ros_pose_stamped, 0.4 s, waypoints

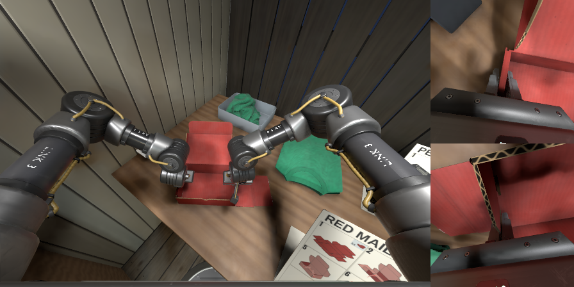R 478 -86 21, 31 0 -95, 0 100 0, 2. L 505 146 32, 49 7 -87, -6 -99 -11, 16. Base. Head 0 48. Camera 126 -1 664, 68 0 -74, 0 -100 0
right_pose: {position: {x: 0.4781, y: -0.0863, z: 0.0212}, orientation: {x: 0.001, y: 0.987, z: -0.001, w: 0.158}}
right_gripper: {position: 0.0024}
left_pose: {position: {x: 0.5054, y: 0.1461, z: 0.0321}, orientation: {x: -0.966, y: 0.042, z: -0.250, w: 0.045}}
left_gripper: {position: 0.0156}
base: {forward: 0.0000, left: 0.0000, turn_left: 0.000}
head: {pan: 0.000, tilt: 0.831}

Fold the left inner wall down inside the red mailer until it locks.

right_pose: {position: {x: 0.4791, y: -0.0852, z: 0.0190}, orientation: {x: -0.001, y: 0.987, z: -0.001, w: 0.158}}
right_gripper: {position: 0.0005}
left_pose: {position: {x: 0.5075, y: 0.1480, z: 0.0080}, orientation: {x: -0.964, y: 0.039, z: -0.259, w: 0.051}}
left_gripper: {position: 0.0146}
